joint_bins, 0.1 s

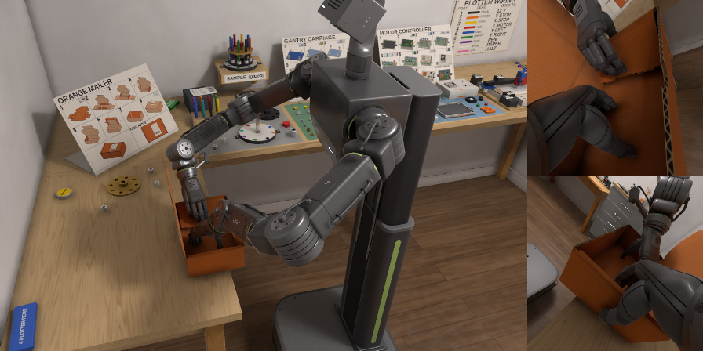R joints 49 33 -64 82 94 -70 -66, 474 -83 887, -6 3 -100, -18 98 4, 45, tips 13 15 104, 17 73 105, 3 73 105, -11 67 102, -23 60 92. L joints 71 36 -108 104 38 -36 45, 465 42 864, 0 0 -100, -67 74 0, 66, tips 12 1 105, 17 -76 105, 3 -80 104, -10 -82 102, -24 -82 89. Torso joints 802. Base. Camera 522 986 1769, -18 -80 -57, -98 22 1

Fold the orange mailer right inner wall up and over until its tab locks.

132 123 121 116 135 125 126 116 128 128 128 128 128 128 128 128 128 128 127 128 128 128 128 128 128 128 128 128 128 128 219 128 128 128 128 128 128 128 128 128 128 128 128 128 128 128 127 128 128 128
